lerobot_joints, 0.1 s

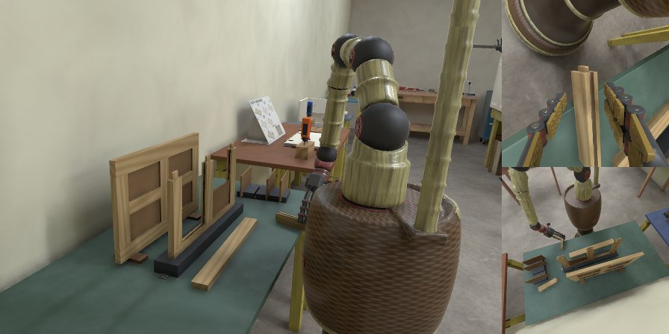R joints 87 40 34 91 24 46 -74, 135 -390 37, 27 47 -84, 48 69 54, 56. Torso joints 297. Base. Camera 350 959 627, 1 -96 -28, -100 -2 4
{"j1.pos": 86.6, "j2.pos": 40.3, "j3.pos": 33.8, "j4.pos": 90.9, "j5.pos": 24.4, "j6.pos": 46.0, "j7.pos": -74.4, "grip.pos": 43, "t1.pos": 297.3, "forward.pos": 0.0, "left.pos": 0.0, "turn_left.pos": 0.0}

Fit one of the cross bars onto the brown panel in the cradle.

{"j1.pos": 78.3, "j2.pos": 35.0, "j3.pos": 34.3, "j4.pos": 96.3, "j5.pos": 13.9, "j6.pos": 33.6, "j7.pos": -56.8, "grip.pos": 32, "t1.pos": 297.2, "forward.pos": -0.1, "left.pos": -0.1, "turn_left.pos": 0.0}
